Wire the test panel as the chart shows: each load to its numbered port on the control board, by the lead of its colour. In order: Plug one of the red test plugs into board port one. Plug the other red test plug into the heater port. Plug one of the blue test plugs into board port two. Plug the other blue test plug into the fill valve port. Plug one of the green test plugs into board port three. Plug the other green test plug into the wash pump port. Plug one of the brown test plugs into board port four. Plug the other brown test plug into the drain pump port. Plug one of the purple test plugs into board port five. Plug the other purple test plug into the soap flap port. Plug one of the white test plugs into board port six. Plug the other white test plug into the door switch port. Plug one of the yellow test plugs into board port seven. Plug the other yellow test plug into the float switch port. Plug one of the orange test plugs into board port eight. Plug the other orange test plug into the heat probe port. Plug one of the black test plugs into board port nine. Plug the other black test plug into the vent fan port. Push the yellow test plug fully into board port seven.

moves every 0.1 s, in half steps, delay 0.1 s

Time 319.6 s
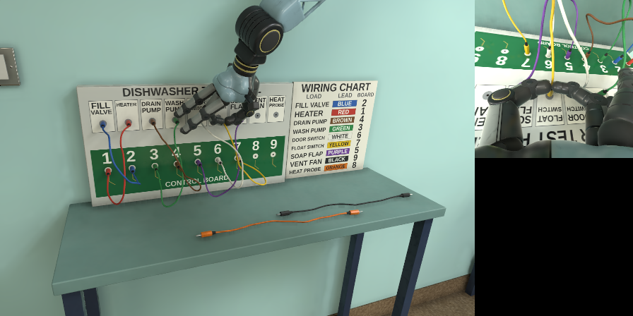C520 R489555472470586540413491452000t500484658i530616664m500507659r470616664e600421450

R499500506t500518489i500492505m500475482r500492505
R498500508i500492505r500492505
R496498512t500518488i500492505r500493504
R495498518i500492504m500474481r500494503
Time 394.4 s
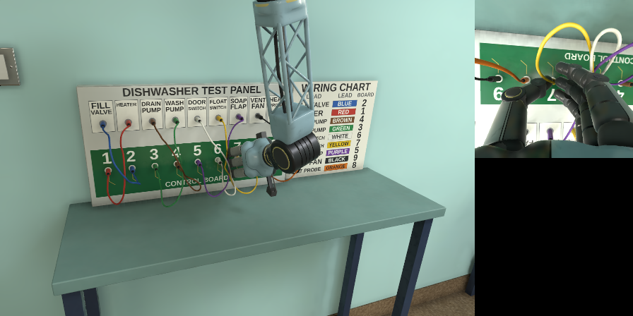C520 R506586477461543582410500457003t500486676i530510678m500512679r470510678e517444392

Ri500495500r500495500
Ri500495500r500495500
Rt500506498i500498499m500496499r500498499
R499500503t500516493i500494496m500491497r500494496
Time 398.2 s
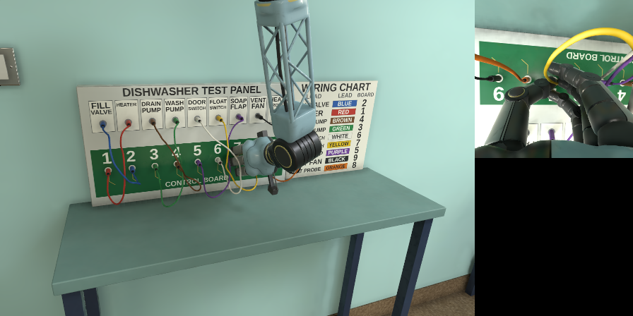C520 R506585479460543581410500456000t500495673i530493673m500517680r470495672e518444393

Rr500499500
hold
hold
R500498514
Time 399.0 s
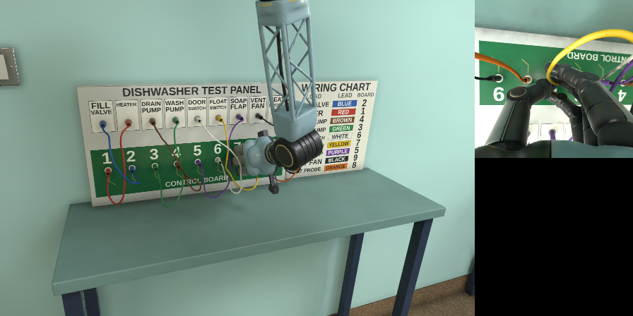C520 R507585479460544581410500455000t500497673i530492672m500519680r470493672e518444394

R497504514
R495502510
R494498509
R494496509
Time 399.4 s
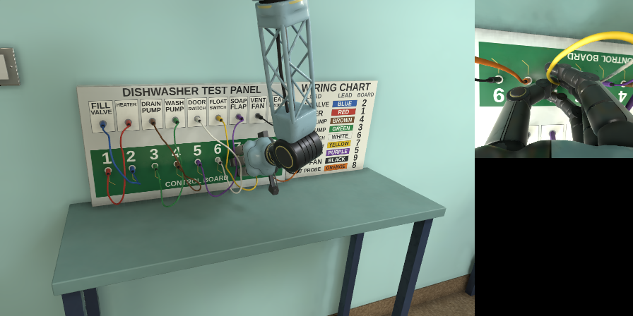C520 R506586479460543581410500456000t500497673i530492672m500519680r470493672e518445394

R495494510
R497494511
R500494512
R500496514
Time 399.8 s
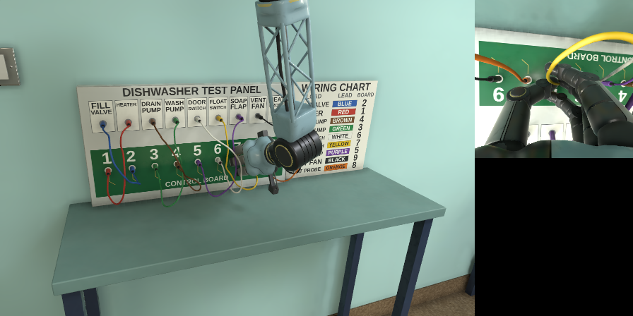C520 R506585479460544581410500456000t500497673i530492672m500519680r470493672e518444394

R497498514
hold
hold
R497500507
R499500503
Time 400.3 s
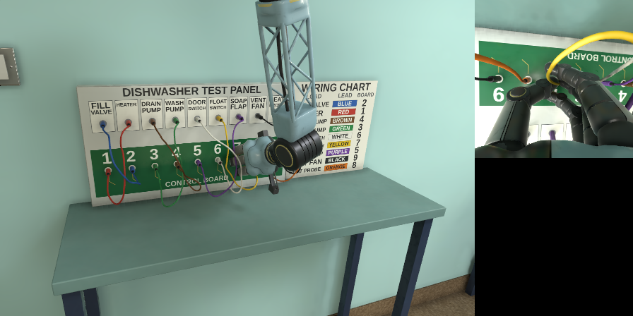C520 R506585479460544581410500455000t500497673i530492672m500519680r470493672e518445393

R500500500
R501498497t500518489m500480493
R500498496t500510494i500505502r500505502
R496498493t500496500i500516505m500490496r500516505
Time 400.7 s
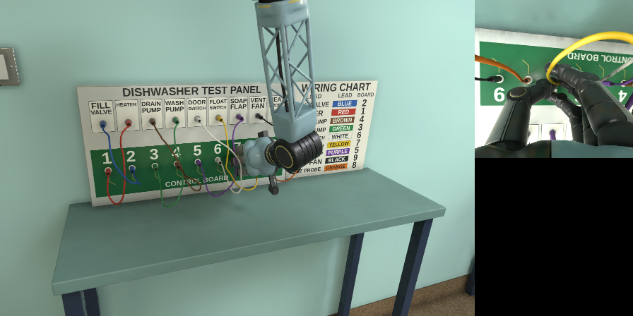C520 R507585479460543581410500456000t500497673i530492672m500520680r470494672e517445393

R496498490t500485503i500520505m500497498r500521506
R499498487t500485503i500519504r500518504
R501496487t500487502m500500499
R503496489t500494501
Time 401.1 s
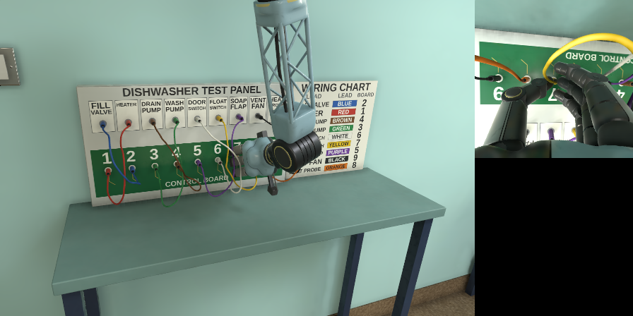C520 R506585477461543581410500456010t500483676i530513678m500516678r470514678e517444391

R507494484t500499500
R509492477
R512488471e501484490
R518486465e501482490
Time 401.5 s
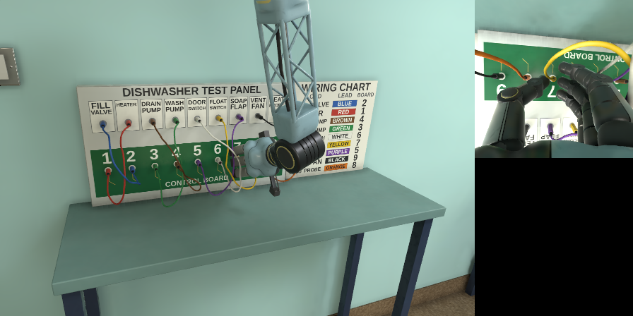C520 R507584473461543581410500456014t500480676i530517678m500517678r470517678e517442389

R520482461499500498500
R521480458
R523478457
R524476456497500499500
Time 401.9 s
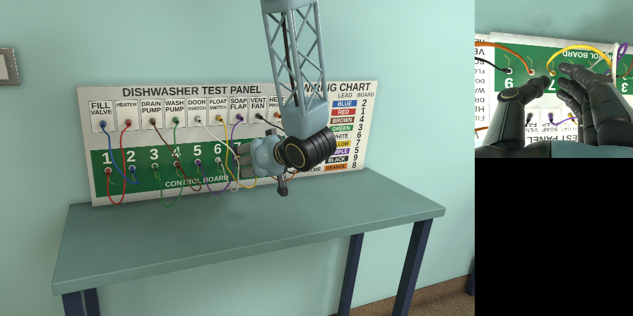C520 R512580465461544581410500456013t500480676i530517678m500517678r470517678e517437386

R523474455496502498500
R524472452493502497500
R524472447492500495500
R525470446490500495500t500499500i500502500m500502500r500502500
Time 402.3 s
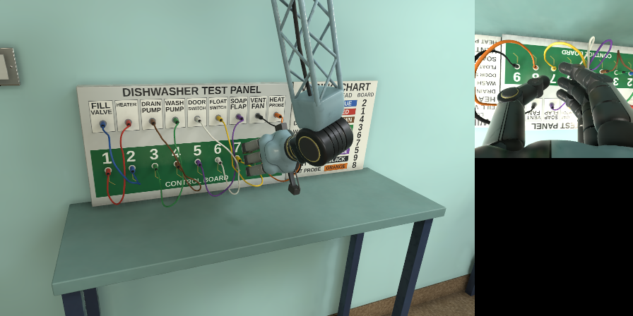C520 R517574455462548579410500457013t500480676i530517678m500517678r470517678e519428380

R524464447487500494500t500495500i500506500m500505500r500505500
R521460451484500493500t500492500i500509500m500508500r500508500
R514452458479500489500t500489500i500511500m500511500r500510500e550402459
R507446462474500488500t500489500i500511500m500511500r500511500e559392437
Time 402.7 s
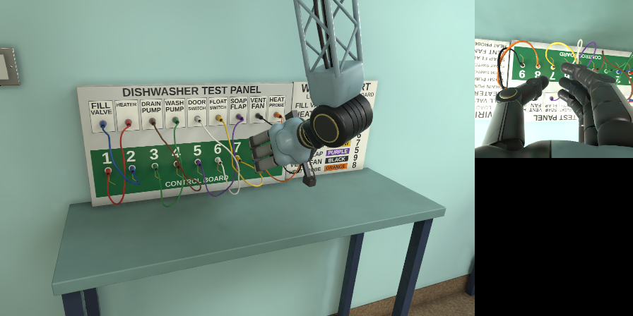C520 R522567444464557574410500456024t500475676i530523678m500523678r470523678e526412374

R501438468471502488500t500488500i500511500m500512500r500512500e569388430
R498436478470502486500t500488500i500511500m500512500r500512500e578392439
R494434487469500484500t500488500i500511500m500512500r500512500e587398450
R491428494467500485500t500488500i500511500m500511500r500511500e593408460
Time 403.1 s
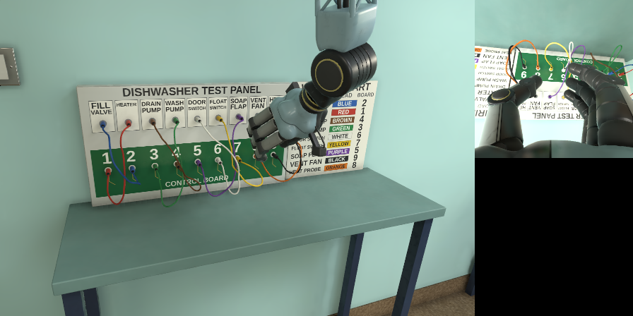C520 R522554437471574561410500457053t500461676i530537678m500537678r470537678e542390362

R490424499466502484500t500488500i500512500m500511500r500511500
R489426502469502484500t500488500i500512500m500511500r500512500
R490436504473500487500t500488500i500512500m500512500r500512500
R493452504480500491500t500487500i500511500m500512500r500512500
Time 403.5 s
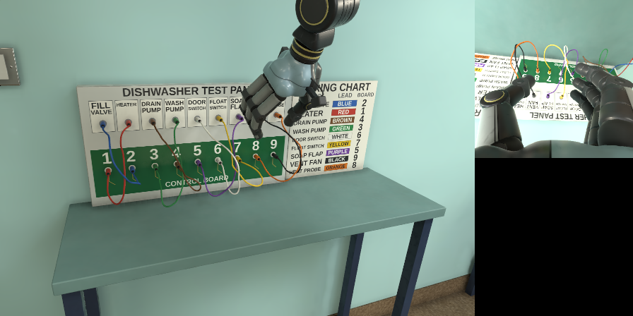C520 R521540436479588543410500457080t500448676i530551678m500551678r470551678e561375359

R495468503487500494500t500489500i500510500m500510500r500510500
R497486502r500506500
hold
hold
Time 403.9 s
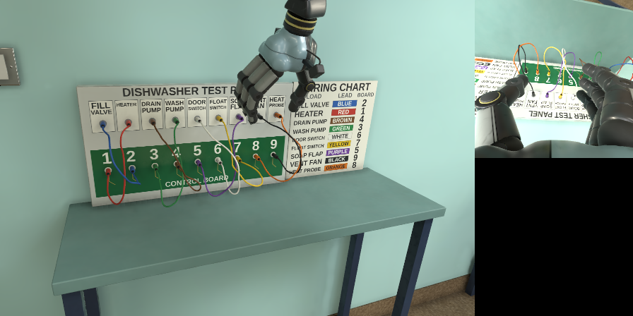C520 R520535436483592536410500457102t500437676i530562678m500562678r470562678e565372360

hold
hold
hold
hold
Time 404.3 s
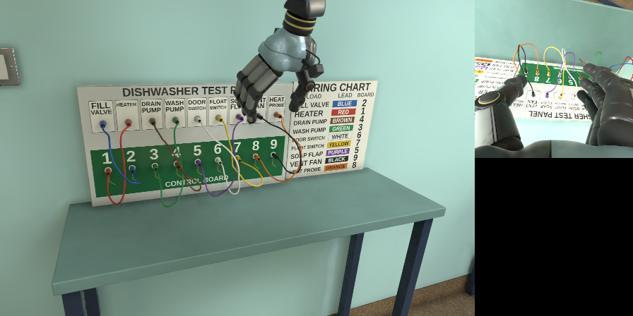C520 R520535436483592536410500457103t500436676i530562678m500562678r470562678e565372360

hold
hold
hold
hold
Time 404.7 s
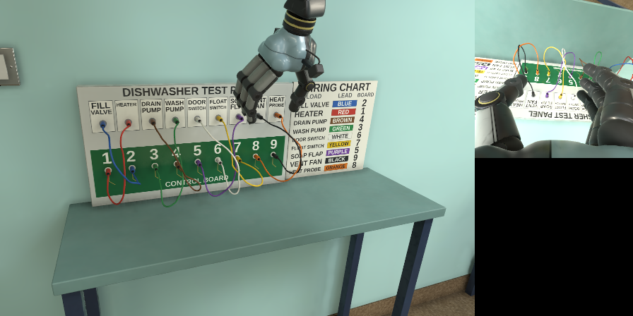C520 R520535436483592536410500457103t500436676i530562678m500562678r470562678e565372360

done
